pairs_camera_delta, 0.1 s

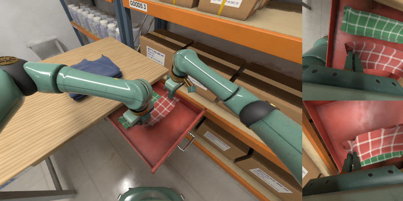R 103 -25 585, -10 59 80, -71 52 -48, 6. L -45 91 498, -2 53 85, 70 -60 39, 4. Base. Head 0 52. Camera 1249, 0 -61 -79

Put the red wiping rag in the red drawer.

R: position x=+0 y=+4 z=+7 rotation rx=-0.1 ry=-0.1 rz=-0.1 grip=-1 | L: position x=-1 y=+4 z=+6 rotation rx=-0.1 ry=-0.2 rz=-0.2 grip=-1 | base forward=+0 left=+0 turn_left=+0.0 | head pan=-0.1 tilt=+0.0
